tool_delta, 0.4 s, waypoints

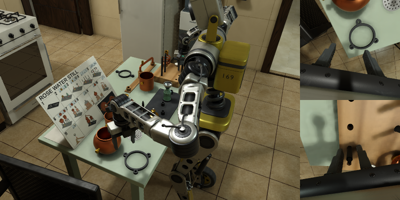R 207 878 1439, 0 100 0, -98 0 20, 32. L -107 796 722, 0 100 0, 88 0 48, 66. Base. Camera 945, 0 62 78, 100 0 0

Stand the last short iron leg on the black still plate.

R500499500500500500468 L500500500 B500500500
